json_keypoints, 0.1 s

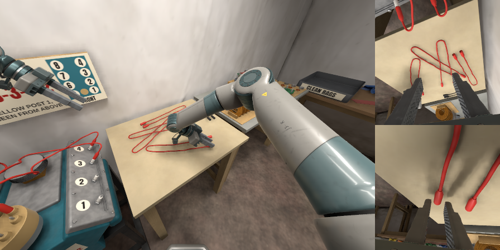R 622 -129 33, 14 -73 -67, 98 19 0, 25. L 630 471 282, 21 -57 -79, 94 35 0, 56. Base. Head 0 40. Camera 141 4 573, 76 0 -65, 0 -100 0
{"right": {"points": [604.8, -41.9, 113.3, 599.5, -133.4, 32.7, 643.5, -124.8, 32.5]}, "left": {"points": [603.9, 539.4, 377.4, 665.2, 484.8, 281.9, 593.9, 457.8, 282.1]}, "base": [0.0, 0.0, 0.000], "head": [-0.001, 0.700]}

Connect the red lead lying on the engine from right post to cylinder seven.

{"right": {"points": [604.4, -43.3, 98.7, 599.5, -134.6, 17.8, 643.5, -125.9, 17.8]}, "left": {"points": [603.1, 538.6, 378.0, 664.5, 484.0, 282.6, 593.2, 457.0, 282.7]}, "base": [-0.2, 0.0, 0.000], "head": [0.000, 0.699]}
